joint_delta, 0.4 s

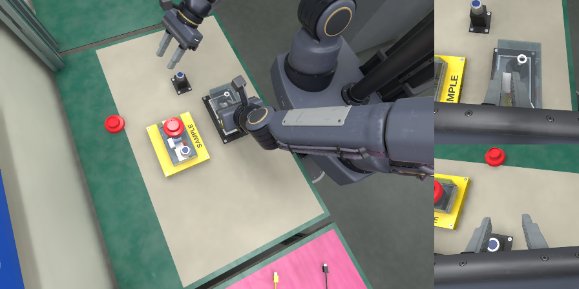R joints 10 17 -19 123 89 16 50, 475 -319 119, 65 16 -75, 24 -97 0, 44. L joints -28 43 1 114 57 22 65, 371 -118 104, 0 -66 -75, -100 0 -1, 13. Torso joints 499. Camera 562 127 687, -19 -24 -95, -91 42 7

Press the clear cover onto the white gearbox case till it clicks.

L536529532502526470450488
